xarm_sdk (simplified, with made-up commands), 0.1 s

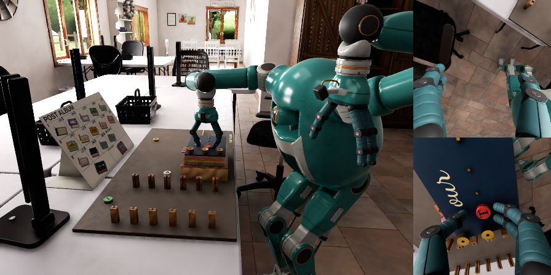R 423 -91 870, -2 3 -100, -78 63 4, 45, tips 0 -34 146, 12 28 147, -12 28 146. L 320 423 1053, 0 0 -100, 0 -100 0, 126, tips 0 75 145, 12 -74 147, -12 -74 147. Base. Camera 776 847 1275, -33 -88 -35, -94 35 1
right.set_servo_cartesian([423.3, -90.6, 870.0, 177.9, 0.7, -129.0])
right.set_gripper_position(301)
right.move_thumb(0.0, -34.0, 145.6)
right.move_index(11.5, 27.7, 146.8)
right.move_middle(-11.5, 27.8, 146.3)
left.set_servo_cartesian([319.5, 423.5, 1052.9, -180.0, 0.0, 0.0])
left.set_gripper_position(850)
left.move_thumb(0.0, 75.1, 145.4)
left.move_index(11.5, -74.0, 146.6)
left.move_middle(-11.5, -74.0, 146.6)
base.move(0.0, 0.0, 0.0)

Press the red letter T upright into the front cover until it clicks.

right.set_servo_cartesian([426.3, -98.1, 882.0, 177.9, 0.7, -129.5])
right.set_gripper_position(280)
right.move_thumb(0.0, -30.0, 145.6)
right.move_index(11.5, 27.5, 146.8)
right.move_middle(-11.5, 27.7, 146.2)
left.set_servo_cartesian([319.4, 423.5, 1053.0, -180.0, 0.0, 0.0])
base.move(-0.1, -0.1, 0.0)
